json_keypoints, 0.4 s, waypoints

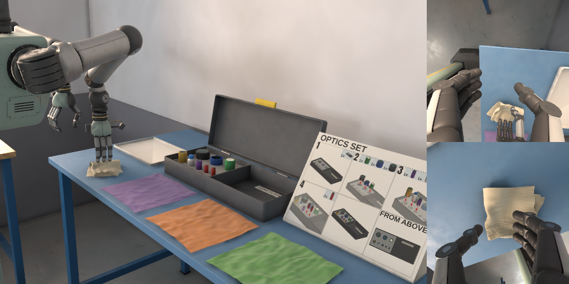R 408 71 53, -4 -6 -100, -35 -94 7, 54, tips 0 -37 145, 23 35 147, 0 35 147, -23 35 147. L 360 271 141, 0 0 -100, 100 -5 0, 58, tips 0 39 145, 23 -37 146, 0 -37 147, -23 -37 147. Base. Camera -426 -1441 647, 66 69 -30, 73 -69 2
{"right": {"points": [412.8, 78.3, 172.5, 421.2, 105.4, 50.3, 395.7, 36.5, 55.4], "thumb": [0.0, -36.5, 144.8], "index": [23.0, 34.6, 146.8], "middle": [0.0, 34.8, 146.6], "ring": [-23.0, 34.9, 146.7]}, "left": {"points": [360.0, 271.3, 261.3, 398.7, 268.8, 141.1, 320.4, 273.1, 141.4], "thumb": [0.0, 39.1, 144.8], "index": [23.0, -37.0, 146.5], "middle": [0.0, -37.1, 146.6], "ring": [-23.0, -37.4, 146.6]}, "base": [0.0, 0.0, 0.000]}

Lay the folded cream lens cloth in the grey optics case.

{"right": {"points": [413.0, 82.5, 136.6, 422.4, 109.7, 14.4, 396.7, 40.5, 19.4], "thumb": [0.0, -36.9, 144.8], "index": [23.0, 35.0, 146.8], "middle": [0.0, 35.2, 146.6], "ring": [-23.0, 35.3, 146.7]}, "left": {"points": [360.0, 271.0, 260.9, 398.9, 268.6, 140.8, 320.2, 272.9, 141.1], "thumb": [0.0, 38.8, 144.9], "index": [23.0, -37.4, 146.5], "middle": [0.0, -37.5, 146.7]}, "base": [-0.1, 0.0, 0.000]}
